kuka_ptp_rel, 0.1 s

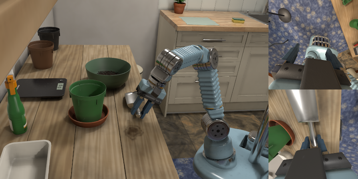R joints 53 -3 55 85 -35 78 139, 471 -385 889, 33 -29 -90, -59 68 -44, 29. L joints -22 11 3 63 -20 113 18, 425 203 943, 0 0 -100, 0 -100 0, 94. Torso joints 248. Camera 1144 68 1420, -72 -51 -47, -60 80 5

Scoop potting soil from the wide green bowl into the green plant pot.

R: PTP_REL {A1 -0.02, A2 0.13, A3 0.00, A4 0.10, A5 -0.14, A6 -0.14, A7 0.11}
